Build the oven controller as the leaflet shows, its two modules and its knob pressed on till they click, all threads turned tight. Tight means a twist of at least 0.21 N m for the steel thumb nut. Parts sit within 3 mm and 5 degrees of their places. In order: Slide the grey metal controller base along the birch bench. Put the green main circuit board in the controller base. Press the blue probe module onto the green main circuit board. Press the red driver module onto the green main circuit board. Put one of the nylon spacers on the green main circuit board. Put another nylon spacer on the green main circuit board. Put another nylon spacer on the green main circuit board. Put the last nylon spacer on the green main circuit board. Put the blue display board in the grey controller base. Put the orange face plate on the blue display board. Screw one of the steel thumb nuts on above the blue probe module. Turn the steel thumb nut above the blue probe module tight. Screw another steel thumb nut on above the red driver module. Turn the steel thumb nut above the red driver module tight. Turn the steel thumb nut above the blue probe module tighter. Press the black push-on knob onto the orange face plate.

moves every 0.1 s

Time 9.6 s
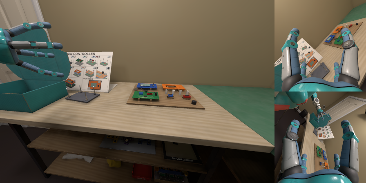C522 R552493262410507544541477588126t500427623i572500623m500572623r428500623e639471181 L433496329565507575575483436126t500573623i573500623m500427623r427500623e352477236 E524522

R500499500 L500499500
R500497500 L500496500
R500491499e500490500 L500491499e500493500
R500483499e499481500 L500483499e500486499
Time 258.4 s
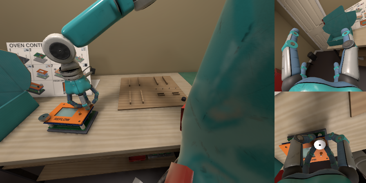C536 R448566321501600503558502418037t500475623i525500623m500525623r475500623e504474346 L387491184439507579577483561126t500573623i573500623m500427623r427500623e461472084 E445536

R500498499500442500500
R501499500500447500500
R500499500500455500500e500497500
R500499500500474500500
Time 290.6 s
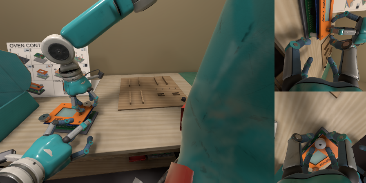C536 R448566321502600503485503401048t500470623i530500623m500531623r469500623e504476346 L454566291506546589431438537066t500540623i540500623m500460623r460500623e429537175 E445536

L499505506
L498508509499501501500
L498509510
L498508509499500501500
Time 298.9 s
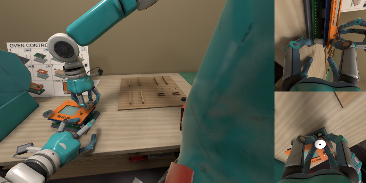C536 R450565322502600500515500401027t500481624i521500623m500521624r479500624e506475348 L453574297507546589434436538067t500540623i540500623m500460623r460500623e431537181 E445536

Rt500504500i495500500m500499500r501500500
R500499500500502500500t500507497i492500497m500489496r510500496
R500500500500509500500t500519489i476500485m500472484r528500484
R500500499501519500500t500522486i472500481m500467479r532500479
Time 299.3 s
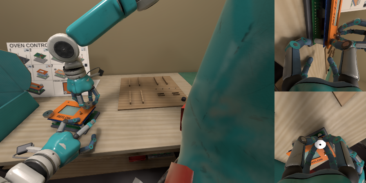C536 R450566322502600500506500400023t500483623i518500622m500520623r481500623e506475348 L453574297507546589434436538066t500540623i540500623m500460623r460500623e431537181 E445536

R500499499501531500500t500519489i475500484m500470482r528500483
R500499500500541501500t500518490i476500485m500472483
R500499500500545501500t500520488i473500482m500470480r528500482e502501501
R501499500501545500500t500522486i470500479m500468477r530500479
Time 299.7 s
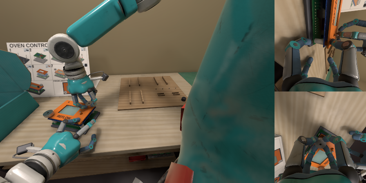C536 R450566321501600500450501413022t500483622i518500622m500518623r483500622e507476348 L453574297507546589434436538067t500540623i540500623m500460623r460500623e431537181 E445536

R500499500501542500500t500524484i467500476m500465474r533500476 Lt500481496
R499499501500537500500t500525483i466500475
R498500498499522501500i462500473m500462471r528500480
R497499496500509501500t500520486m501462471r525500482
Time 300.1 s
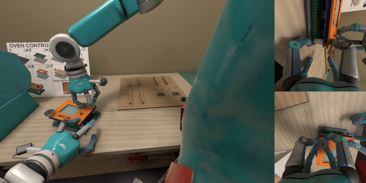C536 R450566322502600500420502440020t500487621i523500623m500520623r489500620e507477348 L452574297507546589434436538066t500539623i540500623m500460623r460500623e431537181 E445536

Ri460501471m501460468
Rt500521485i459501470m501460468r525501482
Rt500517489i466501479m502468478r520501487 Lt500482496
Rt500507496i487500495m501489495r507500496
Rt500500499i500500501m500502500r499500500
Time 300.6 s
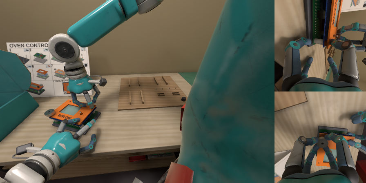C536 R450566322502600501419502441020t500485621i524500623m500519623r489500620e507477348 L453574297507546589434436538066t500539623i540500623m500460623r460500623e431537181 E445536

Rt500499499i501500500m500503500r498500500
Rt500499499i502500499m500504500r497500500 L501508497t500483496
Rt500498499i503500499m500505500r496500500 Lt500483497
Rt500487501i511500499m500512501r484500502
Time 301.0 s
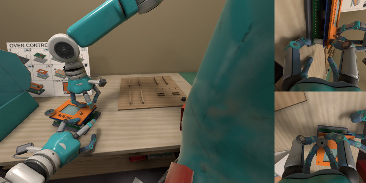C536 R450566322502600501419502442029t500481622i527500623m500523623r485500620e507477348 L453574297507546589434436538066t500539623i540500623m500460623r460500623e431537181 E445536

Rt500484501i509500500r484500503
Rt500486501i504500500m500507500r486500502
Rt500495501
Rt500501501i498500500
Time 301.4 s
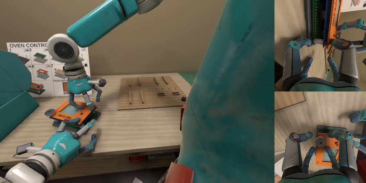C536 R450566322501600501419502441054t500465623i534500623m500532623r469500623e507477348 L453574297507546589434436538066t500539623i540500623m500460623r460500623e431537181 E445536

Rt500502500
R501498500 Lt500484496
R501491500
R499483500500499501500
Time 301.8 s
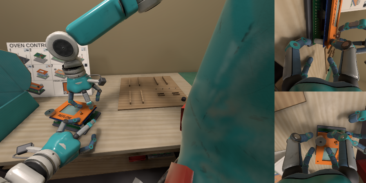C536 R450563321501600501419501441052t500467623i533500623m500532623r468500623e507476348 L453574297507546589434436538066t500539623i540500623m500460623r460500623e431537181 E445536

R490476497501493504500e497484500
R481474492503486506500 Lt500484497
R469479487504477507500
R460487485504470507500
